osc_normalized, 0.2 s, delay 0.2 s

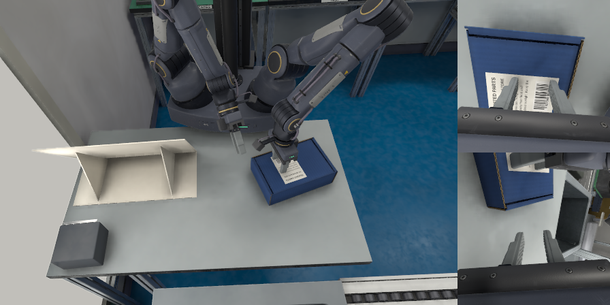R 331 64 136, 67 33 -67, 59 30 75, 30. L 336 193 84, 1 1 -100, -90 -44 -1, 48. Base. Camera 889 111 891, -58 -9 -81, -10 99 -4

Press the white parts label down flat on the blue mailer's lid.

[0.000, 0.000, 0.000, 0.000, 0.000, 0.000, 0.45, -0.002, 0.115, -0.003, 0.000, 0.000, 0.000, 0.12, 0.000, 0.000, 0.000]
